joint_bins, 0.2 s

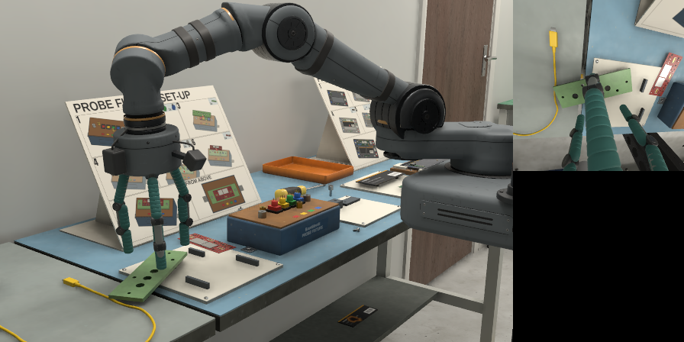R joints -41 -19 54 57 -28 88 -15, 414 498 58, -1 -9 -100, 77 -63 5, 92. Torso joints 664. Base. Camera -339 1215 429, 59 -77 -23, -79 -61 1

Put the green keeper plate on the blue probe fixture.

126 130 131 124 127 131 126 187 128 128 128 128
